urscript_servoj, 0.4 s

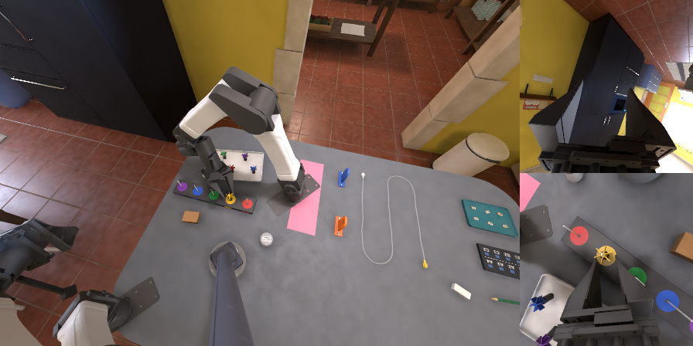R joints 37 25 110 73 68 36, 175 -103 34, -57 4 -82, 7 100 0, 29. L joints -34 -50 152 30 47 -22, 283 325 111, 83 -26 -50, 21 97 -15, 75. Camera -105 -38 629, 42 -29 -86, -57 -82 0
servoj([0.6478, 0.4296, 1.9281, 1.2679, 1.1877, 0.6217]) # right
rq_move(156) # right
servoj([-0.5887, -0.8649, 2.6478, 0.5262, 0.8285, -0.3784]) # left
rq_move(0) # left

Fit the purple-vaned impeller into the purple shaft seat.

servoj([0.6182, 0.4353, 1.8477, 1.3457, 1.1996, 0.5912]) # right
